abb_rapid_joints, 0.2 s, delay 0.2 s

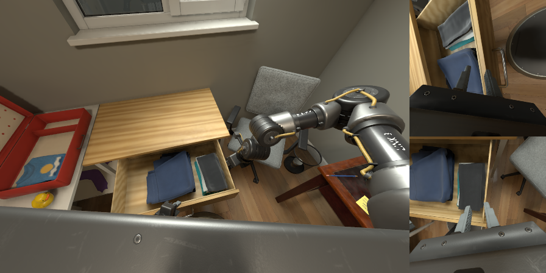R joints 83 24 -112 124 -60 -35 149, 417 -111 288, 24 22 -95, 56 -83 -5, 29. L joints -12 29 -83 133 80 -52 -104, 215 134 191, 52 -22 -82, -82 14 -55, 32. Torso joints 829. Base. Head 3 54. Camera 123 4 890, 58 3 -81, 5 -100 0
T_ROB_R: MoveAbsJ [82.6,24.3,-112.1,124.4,-59.9,-34.5,148.8], vmax, fine, tool0;
T_ROB_R: g_MoveTo 28.7;
T_ROB_L: MoveAbsJ [-12.1,29.0,-82.9,132.9,80.0,-51.8,-104.1], vmax, fine, tool0;
T_ROB_L: g_MoveTo 31.9;
Set_torso [829.3];
Set_base [0.0,0.0,0.0];
Set_head [3.0,54.3];

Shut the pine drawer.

T_ROB_R: MoveAbsJ [84.6,27.0,-111.5,126.3,-60.1,-32.9,147.0], vmax, fine, tool0;
T_ROB_L: MoveAbsJ [-21.8,30.1,-78.1,128.3,70.7,-41.6,-86.9], vmax, fine, tool0;
T_ROB_L: g_MoveTo 34.9;
Set_base [-0.2,0.0,0.0];
Set_head [2.8,54.4];
